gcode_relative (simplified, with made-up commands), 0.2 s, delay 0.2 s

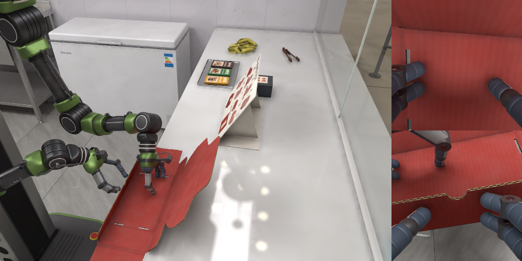R 459 -1 869, 69 -1 -72, -6 -100 -5, 52, tips 0 -36 146, 12 33 146, -12 32 148. L 572 64 821, 14 2 -99, 0 -100 -2, 65, tips 0 42 146, 12 -40 147, -12 -41 147. Base. Camera 905 -691 1661, -18 78 -60, 98 22 -1

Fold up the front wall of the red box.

T1 G91 G1 X-8.6 Y0.2 Z-2.3 A0.0 B0.0 C0.0 S50.4
T2 G91 G1 X0.0 Y0.0 Z0.0 A0.0 B0.0 C0.0 S68.4
T2 M100 (thumb) 0.0 1.3 0.6
